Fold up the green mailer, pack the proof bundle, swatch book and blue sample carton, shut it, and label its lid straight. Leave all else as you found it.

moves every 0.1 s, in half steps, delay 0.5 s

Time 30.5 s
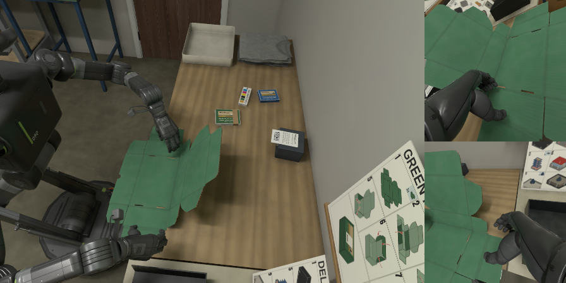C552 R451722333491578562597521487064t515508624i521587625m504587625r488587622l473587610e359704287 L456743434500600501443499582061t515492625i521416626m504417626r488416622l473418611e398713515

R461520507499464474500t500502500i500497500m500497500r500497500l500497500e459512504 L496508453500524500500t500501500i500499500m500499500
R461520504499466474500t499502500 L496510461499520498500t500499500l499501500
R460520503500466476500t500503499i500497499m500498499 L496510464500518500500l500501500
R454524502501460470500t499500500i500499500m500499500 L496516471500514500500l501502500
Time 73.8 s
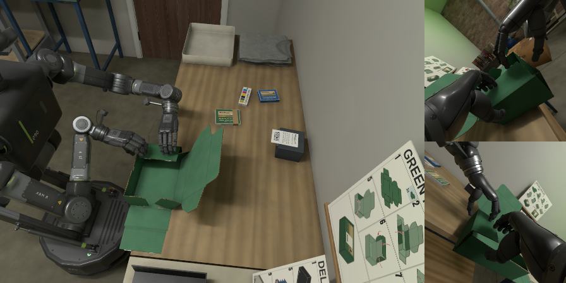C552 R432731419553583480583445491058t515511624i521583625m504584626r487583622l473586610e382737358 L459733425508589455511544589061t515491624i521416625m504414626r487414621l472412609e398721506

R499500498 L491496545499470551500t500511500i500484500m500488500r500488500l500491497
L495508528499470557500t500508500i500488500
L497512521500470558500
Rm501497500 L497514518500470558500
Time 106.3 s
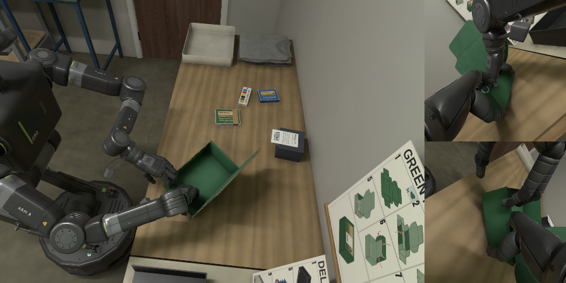C552 R481744366516598491506508599041t516519624i520576626m504574625r488575622l473577609e402706326 L461726382525597496408525531060t515491624i522422625m505410626r488414621l472412609e423697468

R468476488502496499500t500497500i500502500 L509494535i502497500m498505500
R489492496i500499500m500501500 L502498509500502503500i503501500m499503500
hold
Rt501501500i500499500 L498498501500500500500i502501500
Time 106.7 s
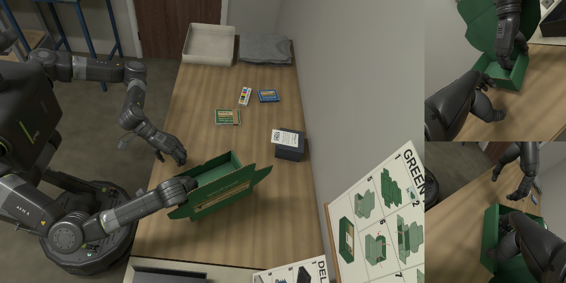C552 R478727364516598490504510599053t516513625i521582626m504580625r488581622l473581610e405700324 L467721402519598494409520537062t515491624i517418625m508410625r488414621l472412609e422693489

hold
hold
R498498501
L500498500
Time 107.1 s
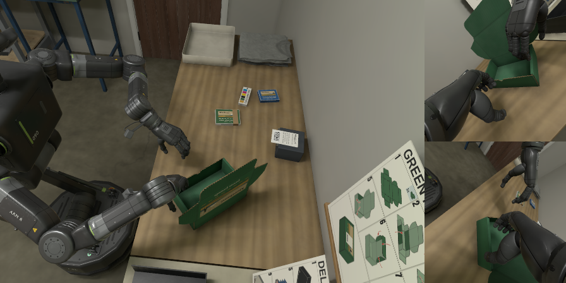C552 R473723362517598491502509600064t514507624i521586625m504585625r487585622l473588609e401700317 L469721408516599493409517538062t515491624i519414625m504414625r487414622l472412609e420692497

hold
R496496501
hold
hold
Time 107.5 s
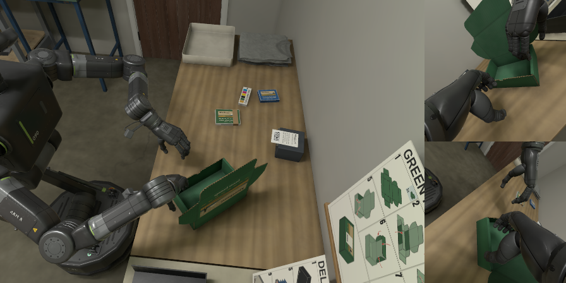C552 R472722363517598491502509600063t515508624i521585625m504585625r487585622l473588610e401700317 L469721408516598493409517538062t515491624i521415625m504414625r487414622l472412609e420692497

hold
hold
R501500507500522500500t500506500i500494500m500495500r500495500l500496500
R504502510500544500500
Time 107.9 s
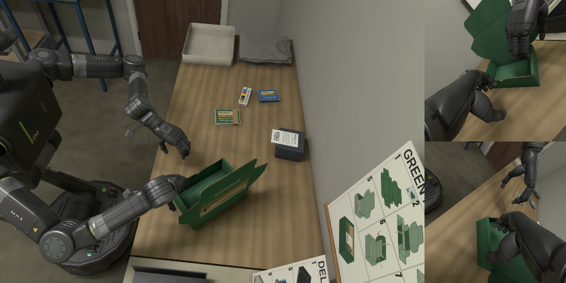C552 R472722363517598491502509600063t515508624i521585625m504585625r487585622l473588610e401700318 L469721408516598493409517538062t515491624i521415625m504414625r487414622l472412609e420692497

R505502515502560499500m500495500r500495500
R506502513502564499500t500504500i500496500m500495500r500496500l500497500
R506502513500564500500t500509499i500495500m500498500l500496500
R506504513500564500500t500501500i500498500m500499500l500500499
R508508512500562500500t500504500i500495500m500495500r500495500l500497500
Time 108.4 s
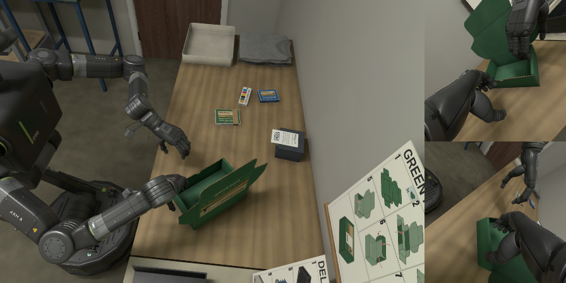C552 R472722363517598490505509599061t515509624i521584625m504585625r488585622l473587610e401701317 L469721408516598493409517538062t515491624i521415625m504414625r487414622l472412609e420692497

R511512509499562498500t500503500i500495500m500495500r500495500l500496500
R517526496500550500500r500495500l500495500
R524542485500536500500t500503500i500496500m500495500r500494500l500496500
R523558480500520500500t500503500i500496500l500496500
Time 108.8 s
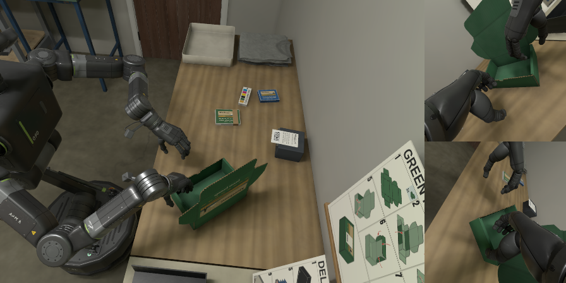C552 R474723365512598485543509590047t515516624i521577625m504578625r488579622l473581610e398704316 L469721408516598493409517538062t515491624i521415625m504414625r487414622l472412609e420692497

R517562486i500497500m500495500l500495500e489518499
R506564492t500503500
R502562496t500504500i500498500m500499500
R497564500t501512497i499493498m500497499
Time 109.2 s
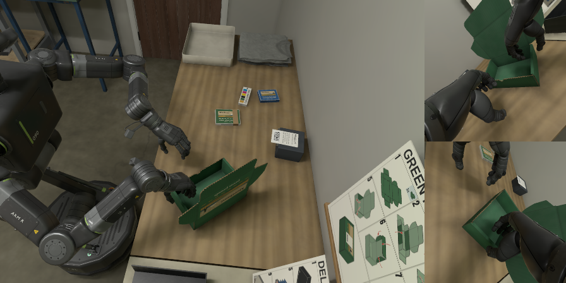C552 R476726366505598481574509567037t515521624i521572625m504574625r488574622l473577609e398707318 L469721408516598493409517538062t515491624i521415625m504414625r487414622l472412609e420692497

R498560501t500502500i500498500m500497500r500497500l500496500
R498540501t499502501i500497501m500496501r500494500l500495500
Rm500496501
R497500500t499502501i500496500m500495500r500494500l500495500
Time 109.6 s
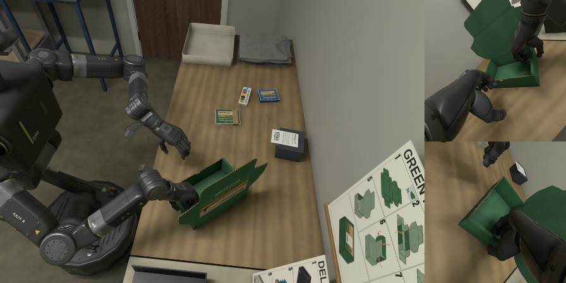C552 R479739363503598481579509560030t515524624i521568625m504568625r488569622l473572609e395711319 L469721408516598493409517538062t515491624i521415625m504414625r487414622l472412609e420692497

Rt500504500i500494500m500494500r500494500l500495500
Rt500505500i500494500m500494500r500494500l500495500
Rt500505500i500495500m500495500r500494500l500495500
Rt500505500i500493500m500494500r500494500l500495500
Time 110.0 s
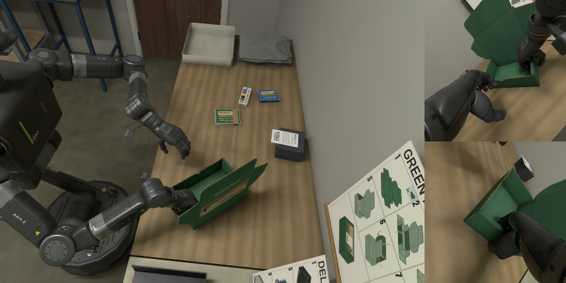C552 R479749363503598481579509560022t516529624i521565625m504565625r488566622l473568609e394714319 L469721408516598493409517538062t515491624i521415625m504414625r487414622l472412609e420692497

Rt500503500i500499500m500494500r500494499l500495500
Rt501510497i500494498m500497499l500493500
Rt503526489i499488494m500495496r500496498
Rt505539479i498480490m501492494r501495498
